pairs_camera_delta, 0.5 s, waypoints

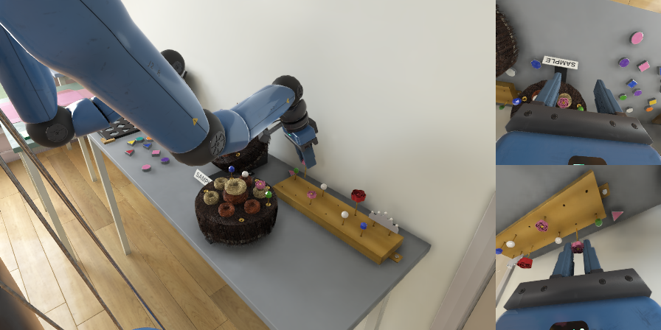R 165 -14 927, 34 71 62, -37 -50 78, 22. L -186 -81 1005, 7 81 58, -64 -41 65, 63. Camera 620, -2 -84 -54

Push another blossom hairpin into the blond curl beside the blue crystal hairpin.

R: position x=-175 y=-36 z=-85 rotation rx=-0.2 ry=+0.1 rz=+0.0 grip=-7 | L: position x=+0 y=+0 z=+0 rotation rx=+0.1 ry=+0.0 rz=+0.0
